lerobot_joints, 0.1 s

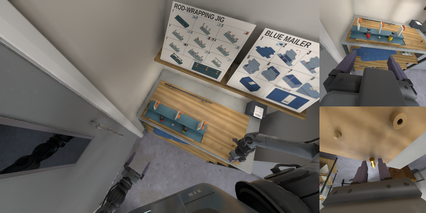R joints -18 71 -53 84 -44 -11 -84, -11 -512 33, -42 7 -91, -15 -99 0, 32. L joints -52 31 -15 120 -16 4 -2, 201 104 201, 60 -68 -42, -75 -66 0, 94. Torso joints 651. Base. Camera 213 -17 958, 34 -11 -93, -31 -95 0
{"right_j1.pos": -17.7, "right_j2.pos": 71.3, "right_j3.pos": -53.0, "right_j4.pos": 84.0, "right_j5.pos": -43.5, "right_j6.pos": -10.5, "right_j7.pos": -84.4, "right_grip.pos": 34, "left_j1.pos": -51.7, "left_j2.pos": 31.3, "left_j3.pos": -15.3, "left_j4.pos": 119.6, "left_j5.pos": -15.9, "left_j6.pos": 3.7, "left_j7.pos": -2.0, "left_grip.pos": 100, "t1.pos": 650.5, "forward.pos": 0.0, "left.pos": 0.0, "turn_left.pos": 0.0}

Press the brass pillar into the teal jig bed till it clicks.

{"right_j1.pos": -17.4, "right_j2.pos": 70.5, "right_j3.pos": -53.1, "right_j4.pos": 83.0, "right_j5.pos": -43.5, "right_j6.pos": -10.6, "right_j7.pos": -84.9, "right_grip.pos": 0, "left_j1.pos": -51.7, "left_j2.pos": 31.3, "left_j3.pos": -15.3, "left_j4.pos": 119.6, "left_j5.pos": -15.9, "left_j6.pos": 3.8, "left_j7.pos": -2.0, "left_grip.pos": 100, "t1.pos": 650.5, "forward.pos": 0.1, "left.pos": 0.0, "turn_left.pos": 0.0}
